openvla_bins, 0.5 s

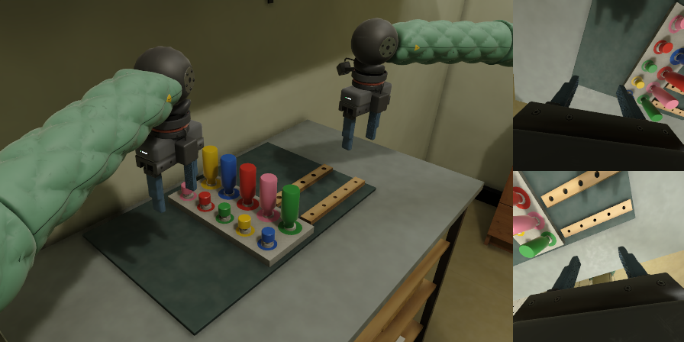R 225 -71 925, -1 86 52, 78 -32 55, 70. L -140 39 732, -2 85 52, 55 -42 72, 70. Base. Camera 610, 1 -86 -51

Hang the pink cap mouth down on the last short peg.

128 128 128 128 128 128 163 128 133 120 128 128 128 162 128 128 128
